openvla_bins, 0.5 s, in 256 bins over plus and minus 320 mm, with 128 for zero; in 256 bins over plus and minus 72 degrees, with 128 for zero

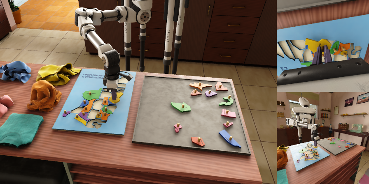R -121 21 1188, 0 77 64, -2 64 -77, 9. Base. Camera 1631, 1 -77 -64

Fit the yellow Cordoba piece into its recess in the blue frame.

98 135 131 128 102 105 0 128 128 128
